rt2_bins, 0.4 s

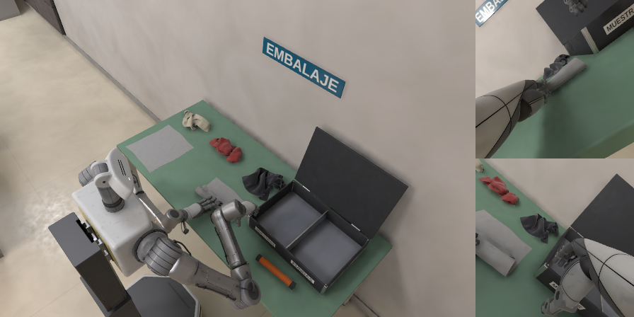R 551 -171 149, -1 0 -100, 100 9 -1, 79, tips 11 3 134, 25 98 135, 7 99 136, -11 99 132. L 464 57 -19, 36 0 -93, -93 1 -36, 39, tips 30 -105 101, 29 -155 105, 4 -165 110, -19 -157 105. Base. Camera -128 -791 1603, 47 47 -75, 73 -69 2

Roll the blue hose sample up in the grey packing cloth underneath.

0 128 128 128 128 128 128 60 128 128 128 128 128 128 128 128 128 128 128 128 131 128 128 128 128 128 163 128 128 128 128 128 126 128 128 128 127 128 128 128 128 128
